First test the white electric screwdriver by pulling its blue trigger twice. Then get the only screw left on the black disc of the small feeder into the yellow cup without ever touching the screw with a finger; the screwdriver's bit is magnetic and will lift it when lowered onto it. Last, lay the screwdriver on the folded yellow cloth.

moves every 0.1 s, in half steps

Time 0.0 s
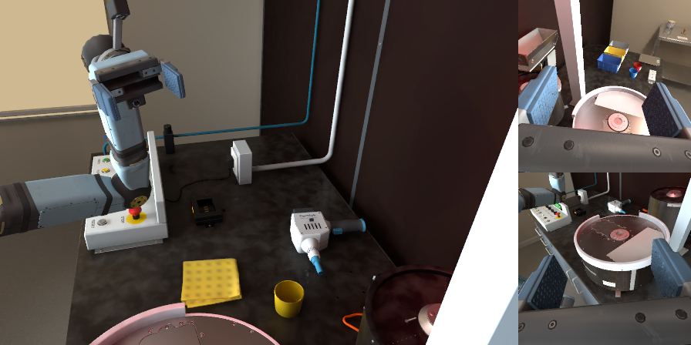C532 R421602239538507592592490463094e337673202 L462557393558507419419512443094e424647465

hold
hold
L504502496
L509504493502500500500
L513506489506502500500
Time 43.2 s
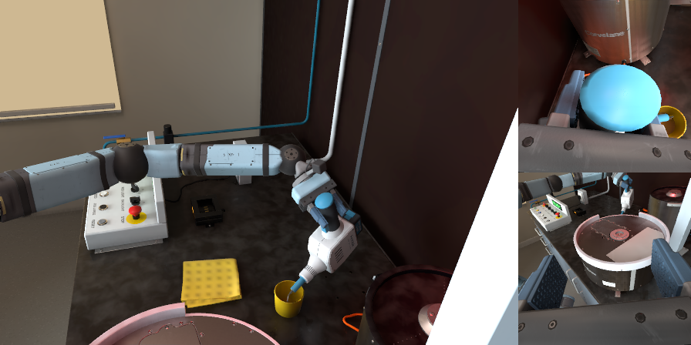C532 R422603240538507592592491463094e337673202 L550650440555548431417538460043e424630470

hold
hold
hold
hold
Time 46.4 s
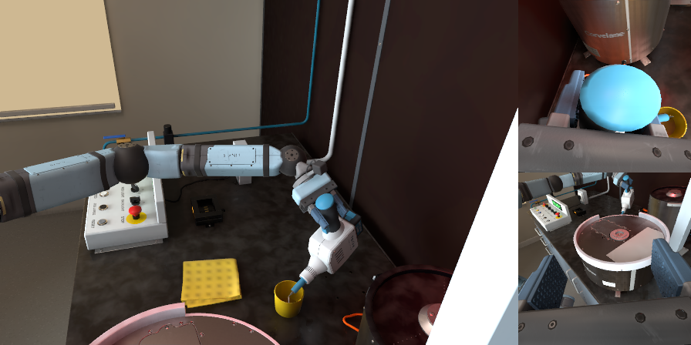C532 R422603240538507592592491463094e337673202 L550650439555548432417538460043e424631470

L495492482
L494490477
L494488477
L493486481
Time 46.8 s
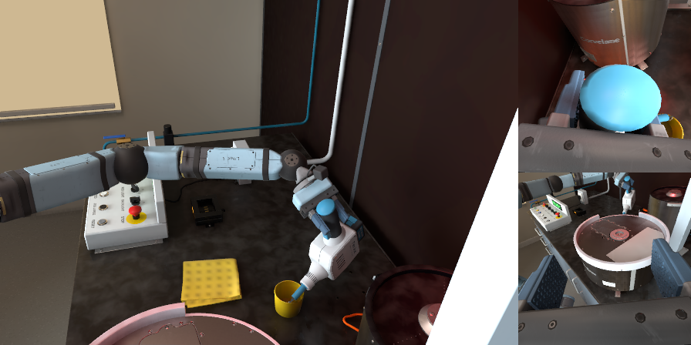C532 R422603240538507592592491463094e337673202 L550650434555548431417538460043e424631470

L495486488
L495488494
hold
hold
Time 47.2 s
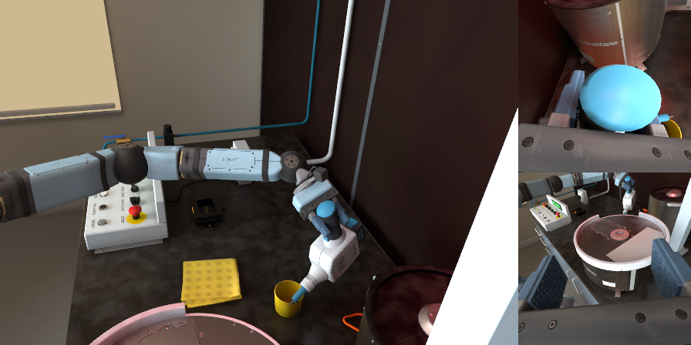C532 R422603240538507592592491463094e337673202 L550650433555548431417538460043e424631470

hold
L496488502504500494500
hold
L496486500
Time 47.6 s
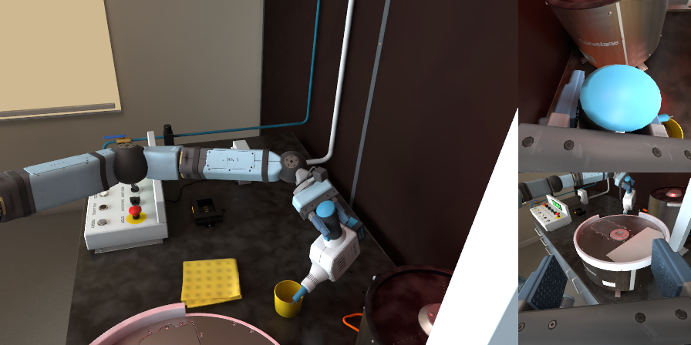C532 R422603240538507592592491463094e337673202 L550650433555548432417539460043e424631470

L496480500
L494474502
L486464505502502498500
L475458510502504500500
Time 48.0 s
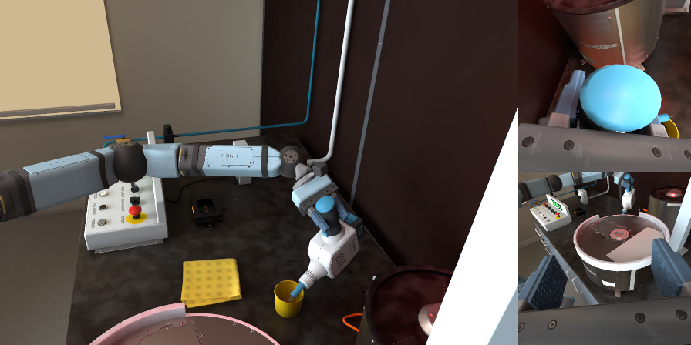C532 R422603240538507592592491463094e337673202 L549647433554548431416538460043e424630470

L458456521502510502500
L442460527502514504500
L423468538502518506500
L410476543501522508500
